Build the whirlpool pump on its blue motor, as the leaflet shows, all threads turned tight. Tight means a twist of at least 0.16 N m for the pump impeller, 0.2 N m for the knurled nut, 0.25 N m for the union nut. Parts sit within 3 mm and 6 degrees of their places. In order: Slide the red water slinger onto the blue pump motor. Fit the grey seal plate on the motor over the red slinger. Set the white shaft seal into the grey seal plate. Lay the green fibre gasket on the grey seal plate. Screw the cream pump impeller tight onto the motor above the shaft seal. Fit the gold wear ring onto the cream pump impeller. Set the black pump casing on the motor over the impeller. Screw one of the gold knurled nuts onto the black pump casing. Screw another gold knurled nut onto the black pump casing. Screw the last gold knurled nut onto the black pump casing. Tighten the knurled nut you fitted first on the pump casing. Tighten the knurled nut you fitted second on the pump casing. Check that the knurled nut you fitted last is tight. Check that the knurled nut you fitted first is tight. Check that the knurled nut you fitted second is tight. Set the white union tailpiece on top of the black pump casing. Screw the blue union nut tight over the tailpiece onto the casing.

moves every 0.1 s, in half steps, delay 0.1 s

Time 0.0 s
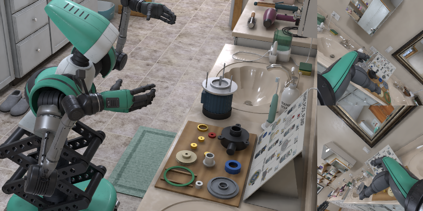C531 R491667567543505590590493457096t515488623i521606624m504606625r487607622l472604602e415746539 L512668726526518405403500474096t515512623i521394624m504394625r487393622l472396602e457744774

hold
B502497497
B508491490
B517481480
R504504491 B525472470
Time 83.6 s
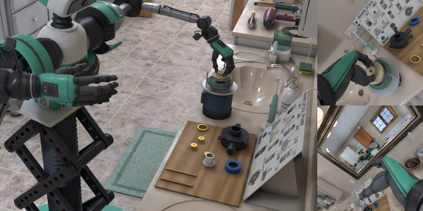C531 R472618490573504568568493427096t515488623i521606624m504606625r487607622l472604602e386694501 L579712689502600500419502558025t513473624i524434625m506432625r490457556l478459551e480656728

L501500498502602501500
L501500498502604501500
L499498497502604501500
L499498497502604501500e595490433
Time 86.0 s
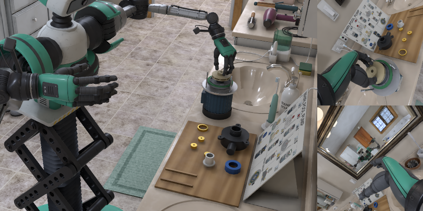C531 R472618490573504568568493427096t515488623i521606624m504606625r487607622l472604602e386694502 L579711689501600500435501576041t515481625i524426626m506426625r490460564l479462557e486657725

L500500500498408499500t500499500r500500502l500500501
L500498500499410497500r500500501l500500501e479496508
L499498497499408497500
L501498498499404497500
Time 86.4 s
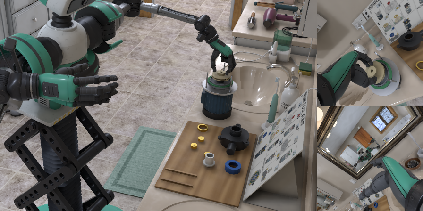C531 R472618490573504568568493427096t515488623i521606624m504606625r487607622l472604602e386693502 L579711689501600500402501522040t515481625i524426626m506426625r490460566l479461559e478655728

L500502500500398500500
L502498501500392500500
L503498499503388499500
L502500501502386501500
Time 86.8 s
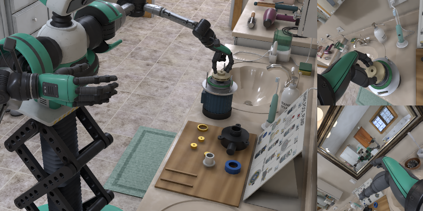C531 R472618490573504568568493427096t515488623i521606624m504606625r487607622l472604602e386693502 L579711689502600498412501452040t515481625i524426626m506426625r490460566l479461559e483655726

L502498501502386501500
L500498500502386501500
L500500500502390501500
L498500499501426503500
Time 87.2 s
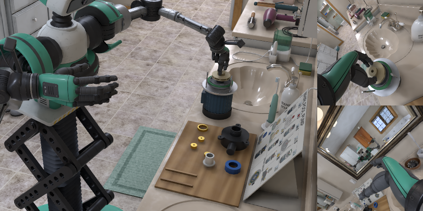C531 R472618490573504568568493427096t515488623i521606624m504606625r487607622l472604602e386693502 L580711689503600499482500402040t515481625i524426626m506426625r490460566l479461559e504655714

L498498499501468503500
L497498501
hold
Lt500497500i500503500m500502500
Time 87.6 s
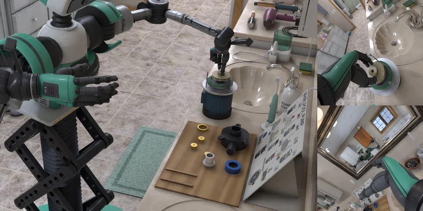C531 R472618490573504568568493427096t515488623i521606624m504606625r487607622l472604602e386693502 L579711689502600500496500400040t515481625i524426626m506426625r490460566l479461559e507656711

L500504500501504503500t500494500i500506500m500505500
L502508501499508506500
L500508500500514504500t500494500i500506500m500505500
L500502500499524502500t500495500i500506500m500505500
